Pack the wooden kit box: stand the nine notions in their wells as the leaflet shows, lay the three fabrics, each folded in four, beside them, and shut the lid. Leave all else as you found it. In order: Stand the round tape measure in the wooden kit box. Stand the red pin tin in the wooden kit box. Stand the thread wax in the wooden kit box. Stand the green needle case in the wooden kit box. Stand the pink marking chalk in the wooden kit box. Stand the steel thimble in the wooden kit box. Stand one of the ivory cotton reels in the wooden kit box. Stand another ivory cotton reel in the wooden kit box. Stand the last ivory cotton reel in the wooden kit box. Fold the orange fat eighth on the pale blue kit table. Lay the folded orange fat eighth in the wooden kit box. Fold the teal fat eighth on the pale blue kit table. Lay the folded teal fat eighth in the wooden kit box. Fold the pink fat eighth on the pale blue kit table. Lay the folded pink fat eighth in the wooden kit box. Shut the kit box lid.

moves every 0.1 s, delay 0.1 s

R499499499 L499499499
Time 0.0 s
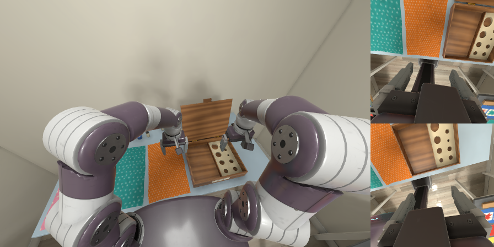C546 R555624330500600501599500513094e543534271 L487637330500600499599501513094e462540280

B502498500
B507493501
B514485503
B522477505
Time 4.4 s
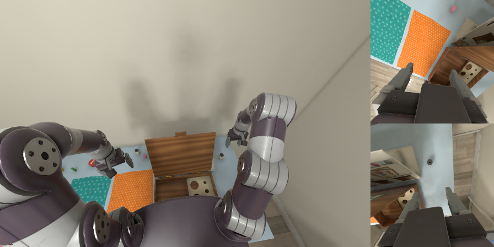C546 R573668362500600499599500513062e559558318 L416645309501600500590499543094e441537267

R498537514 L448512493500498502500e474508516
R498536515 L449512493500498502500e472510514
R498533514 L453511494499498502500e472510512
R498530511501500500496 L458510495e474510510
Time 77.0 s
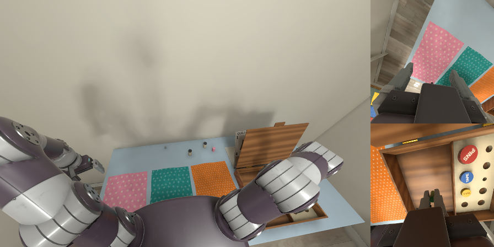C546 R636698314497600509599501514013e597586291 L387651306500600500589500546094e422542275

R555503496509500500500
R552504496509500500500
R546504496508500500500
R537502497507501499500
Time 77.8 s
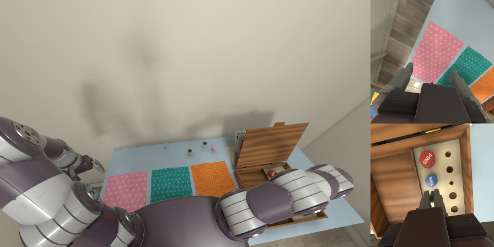C546 R662700312496597524599500514013e611603284 L387651306500600500589500546094e422542276

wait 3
R499499500
hold
hold
R499498500
hold
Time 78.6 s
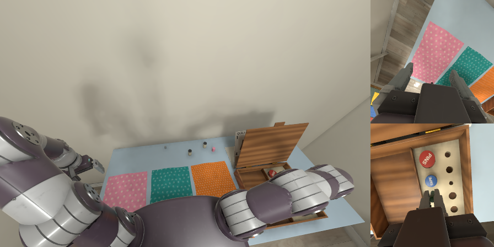C546 R662700313496597524599500514013e611602284 L387651306500600500589500546094e422542276

R499499500
B500496500
B500484500
B500469500
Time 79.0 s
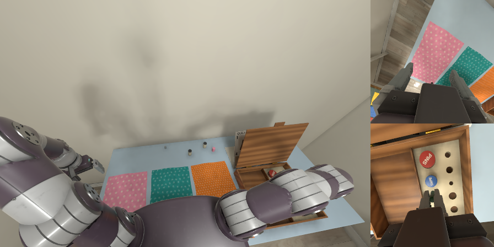C546 R663699313497597524599500514013e613603284 L388652306501600500589499546094e424542276

B500459500
B500459500
B500469500
B500485500
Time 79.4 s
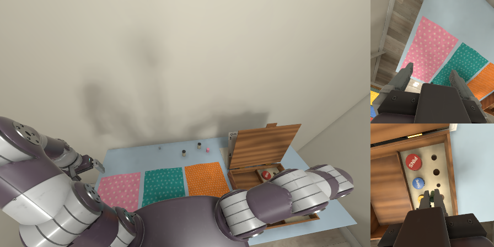C546 R661701313496597524599501514013e610603284 L387650306500600500589500546094e421542275

hold
hold
hold
hold
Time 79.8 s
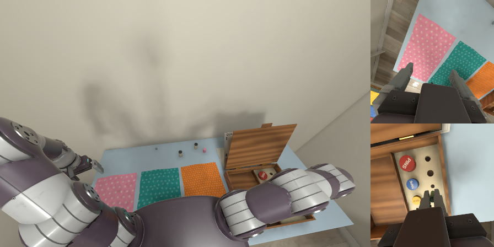C546 R662698313497597524599499514013e612602284 L387652306501600500589499546094e423542276

hold
hold
hold
hold
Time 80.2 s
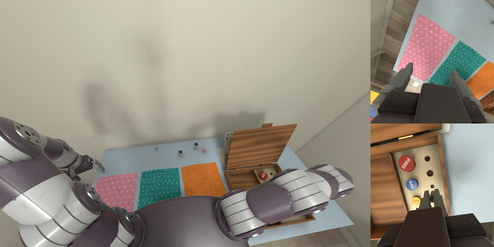C546 R661700313496597524599501514013e610602284 L387651306500600500589500546094e421542275

hold
hold
R499507502
R498514503
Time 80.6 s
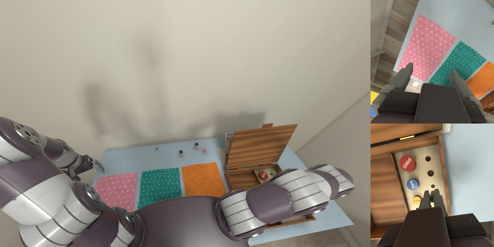C546 R662700313496597524599500514013e611603284 L388651306500600500589500546094e422542276

R497520503
R498521501500501499500
R498522500
R499521499
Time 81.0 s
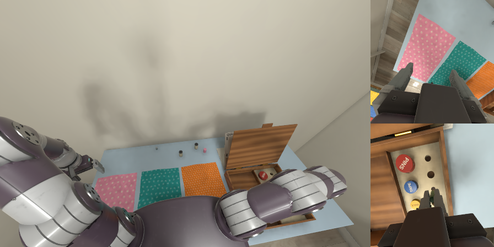C546 R661708314497597523599500514013e612610285 L387651306500600500589500546094e422542276

R499517499
R499511499
R499505499
hold
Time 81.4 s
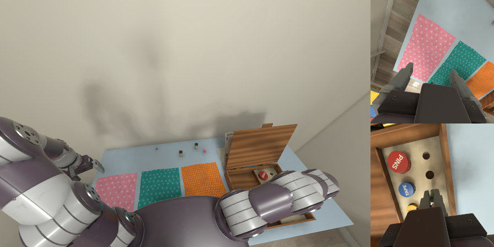C546 R661715314497597523599500513013e612615285 L387651306500600500589500546094e422542276

hold
hold
R499500499
R499502499
R499504499
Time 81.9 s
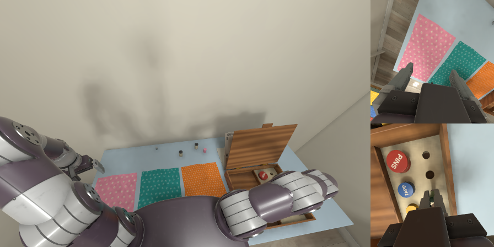C546 R661716314497597523599500513013e612616285 L387651306500600500589500546094e422542276

R499505499
R499506500
R499506500
R499507500
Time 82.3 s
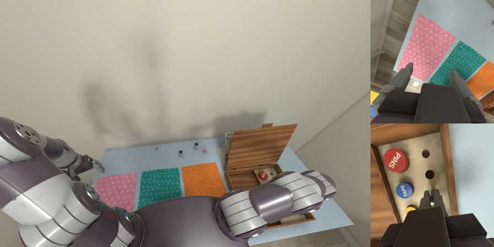C546 R661718314497597523599500513013e612618285 L387651306500600500589500546094e422542276

R500506499
hold
hold
hold
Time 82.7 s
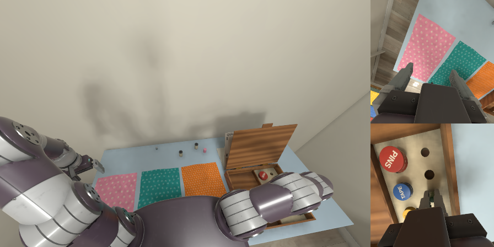C546 R661720313497597523599500513013e612620285 L387651306500600500589500546094e422542276

R499499500
R499499500500500500515
hold
hold
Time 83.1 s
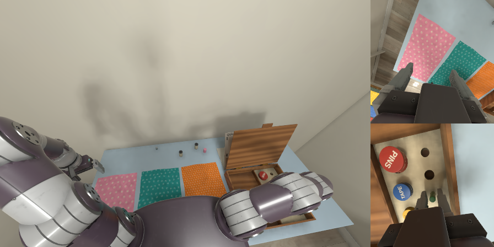C546 R661721314497597523599500513028e612620285 L387651306500600500589500546094e422542276

hold
R499497499
R499489499
R499478500
R499466500
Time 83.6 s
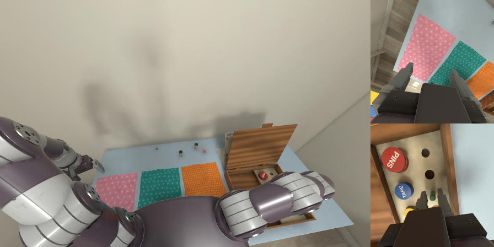C546 R661715314497597524599500513028e612616285 L387651306500600500589500546094e422542276

R495459499
R484459499498499500500
R470465499497499500500
R456478499495500500500
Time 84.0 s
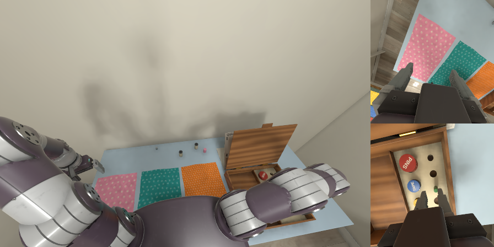C546 R655701313498598522599499514028e608598286 L387651306500600500589500546094e422542276

R447489498494500500500
R444495498494499500500
R444496498494499501500
R443497498493499501500
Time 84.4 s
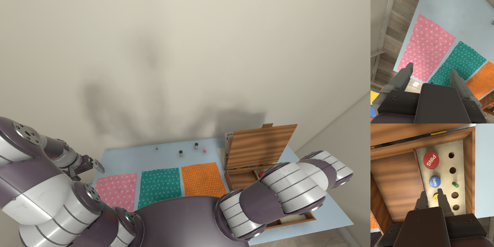C546 R631698313499599513599499514028e597585289 L387651306500600500589500546094e422542276

R443498498493500500500
R443498499494500500500
R444498500494500500500
R444498502
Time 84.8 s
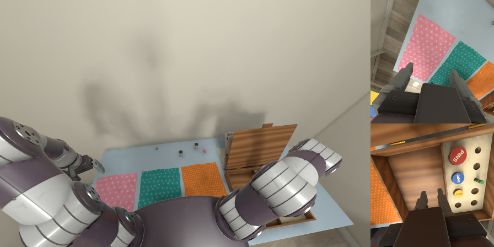C546 R608697313501600504599499514028e586578294 L388651306500600500589500546094e422542276

R444499503498499501500
R444500504
R445500505499500501500e470494513
R445500507499500501500e467495513
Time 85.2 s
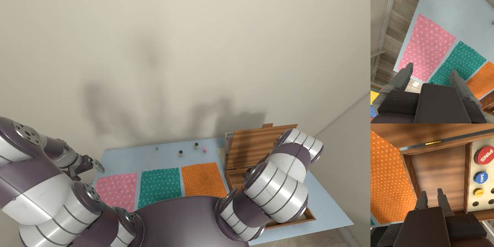C546 R588698315501600503599499514028e575574299 L388651306500600500589500546094e422542276

R446500507499500501500
R447500508499500501500
R447501510
R449502516499500500500
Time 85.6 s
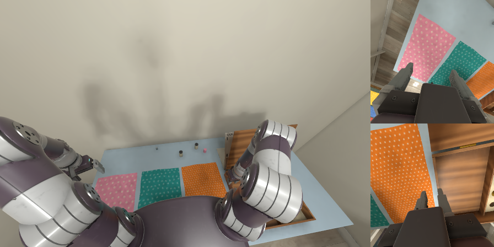C546 R563699319501600501599499514028e561573308 L388651306500600500589500546094e422542276

R453502523499500500503
R459503532
R466503539500500501503
R475503540
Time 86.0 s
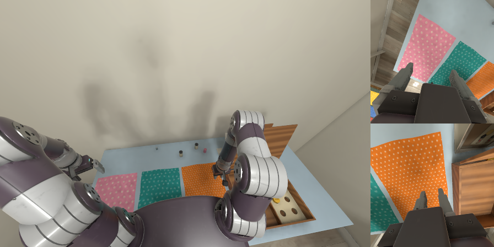C546 R547701332501600500599499514033e547574323 L388651306500600500589500546094e422542276

R483504538
R489504536500499502503
R493503531e496504523 Le500501500
R497502526501500501500
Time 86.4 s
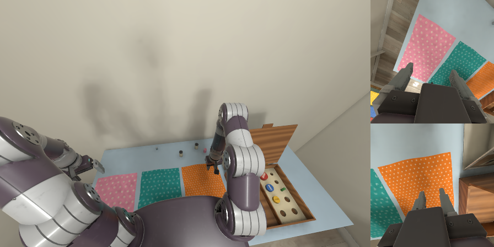C546 R542703343500600499599500514036e543577335 L388652306500600500589500546094e422542275

R498503523
R499503525
R498504533
R498506543500500499505
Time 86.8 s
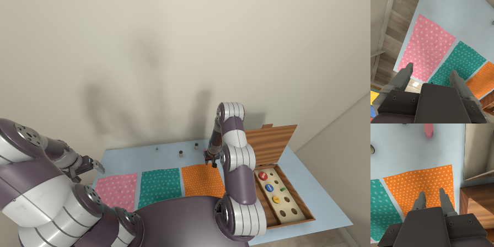C546 R541705357500600500599500514036e542580339 L388652306500600500589500546094e422543275

R498508548
R498508549501500500503
R498507545
R499506541
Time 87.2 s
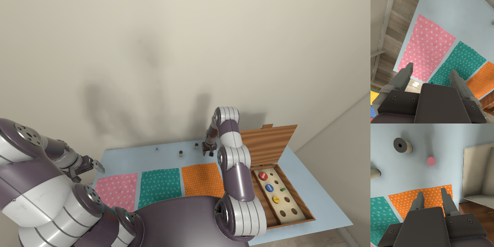C546 R540708377500600499599500514044e541590342 L388652305500600500589500546094e422543275

R499505532
R499503525
R499502514
R500500505
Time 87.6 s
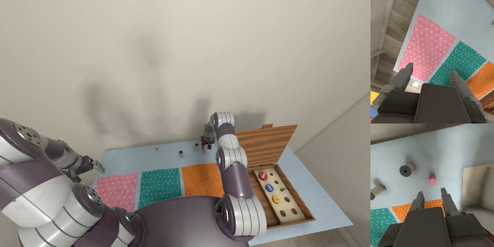C546 R540710386500600500599500514044e541597344 L388652305500600500589500546094e422543275

hold
hold
hold
hold
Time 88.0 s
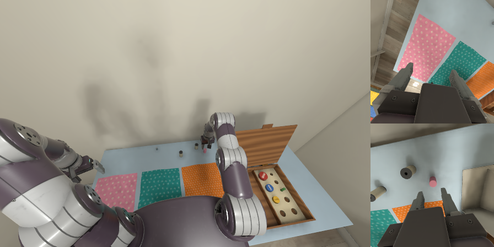C546 R540709386500600500599500514044e541597344 L388652305500600500589500546094e422543275

R501500499
hold
hold
R501499499
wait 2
R501506501
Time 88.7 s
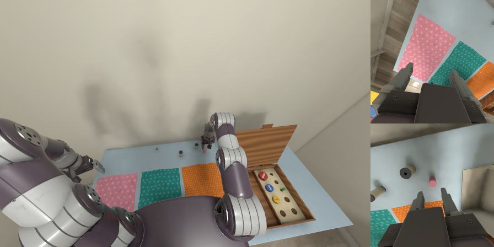C546 R540710386500600500599500514044e541597344 L388652305500600500589500546094e422543275

R501514503
R502522504
R502526505500500500496
R501525503
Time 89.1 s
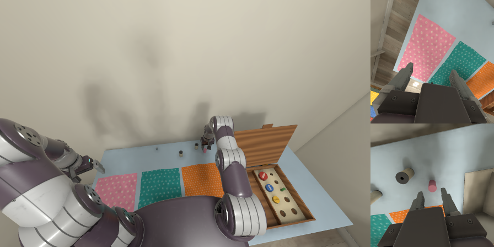C546 R541718388500600499599500514040e542606345 L388652305500600500589500546094e422543275

R501520501
R500514500
R500509499
R500505499
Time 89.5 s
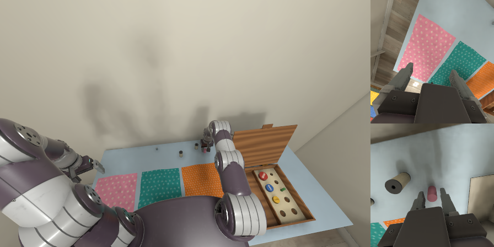C546 R541725388500600499599500514040e542613345 L388652305500600500589500546094e422543275

R501501499501500500497
hold
R500499499500500500495
hold
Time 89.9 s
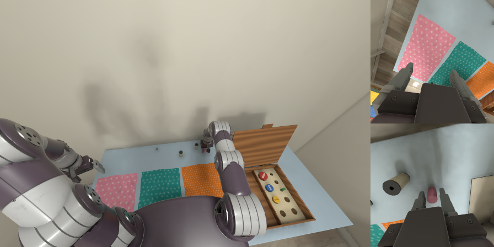C546 R541726388500600500599500514032e542614345 L388652305500600500589500546094e422543275

R500499499500500500495
hold
R501499499500500500495
hold
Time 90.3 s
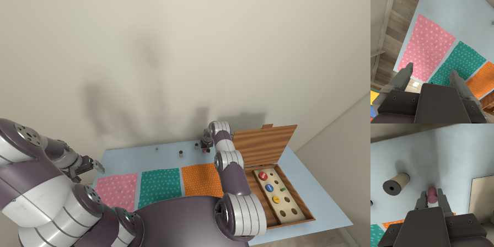C546 R541725388500600500599500514023e542614345 L388652305500600500589500546094e422543275

R501499499500500500495
hold
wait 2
R500487500
R500473499
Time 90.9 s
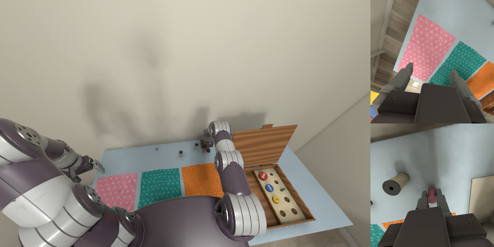C546 R541725388500600500599500514023e542612345 L388652305500600500589500546094e422543275

R500459495
R501454487
R502460472
R502472456
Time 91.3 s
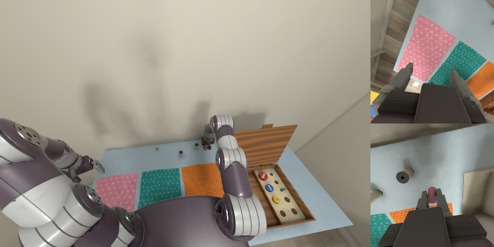C546 R541707383500600501599500514023e542593343 L388652305500600500589500546094e422543275

R502484446
R502489443
R503492442
R503493442
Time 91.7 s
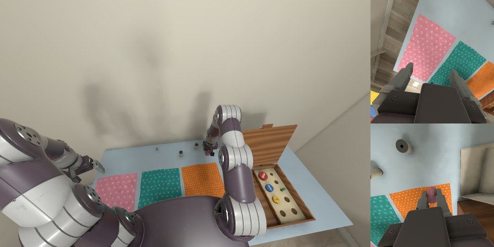C546 R542703361500600501599500514023e542580338 L388652306500600500589500546094e422543275

R504494441
R505494442
R510494443499501500500
R518494446
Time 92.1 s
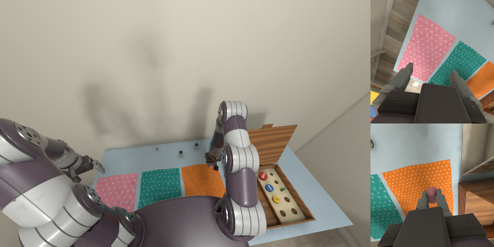C546 R544700337500600501599500514023e545574334 L388652306500600500589500546094e422543275

R529495455
R539496463
R547498475500500500500
R551499485
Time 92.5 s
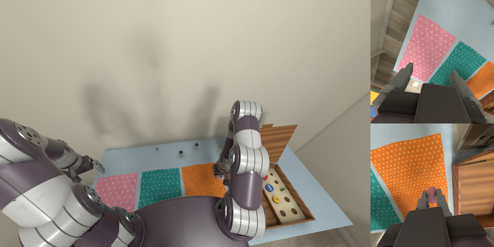C546 R557699323500600500599500513023e563573330 L388652306500600500589500546094e422543275

R554500494
R554501499
R554501502
R554501503
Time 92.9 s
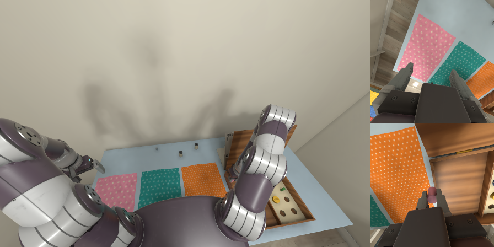C546 R579699321499600500599501513023e582573320 L387652306500600500589500546094e422543275

R555501504
R554501504
R554501504
R556501504
